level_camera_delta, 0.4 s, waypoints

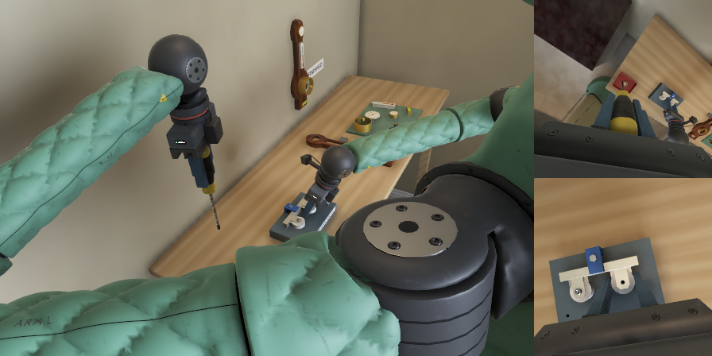R 51 803 885, -35 91 23, 54 0 84, 37. L -157 423 573, 0 100 0, 19 0 98, 29. Camera 848, -6 61 79, 99 10 0

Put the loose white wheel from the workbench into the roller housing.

R501495499500500500511 L500500500500500500471
